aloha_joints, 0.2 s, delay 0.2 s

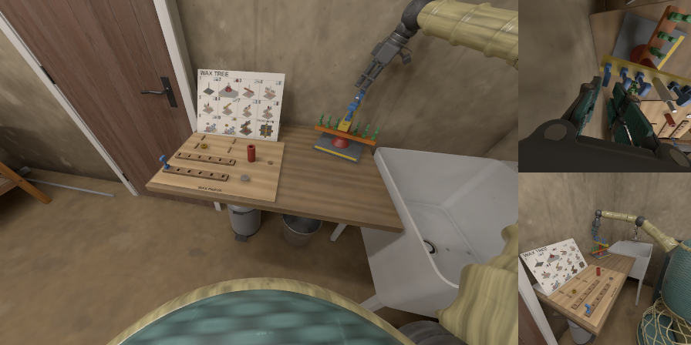R joints 129 48 54 63 -51 -83 -43, 892 -487 249, 20 27 -94, -79 61 1, 22. Torso joints 465. Base. Camera 133 -5 478, 72 -4 -69, -6 -100 0
[2.260, 0.835, 0.939, 1.103, -0.898, -1.446, -0.757, 0.20, 0.465, 0.000, 0.000, 0.000]

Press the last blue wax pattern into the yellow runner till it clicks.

[2.339, 0.834, 0.919, 1.298, -0.939, -1.359, -0.448, 0.20, 0.464, 0.000, 0.000, 0.000]
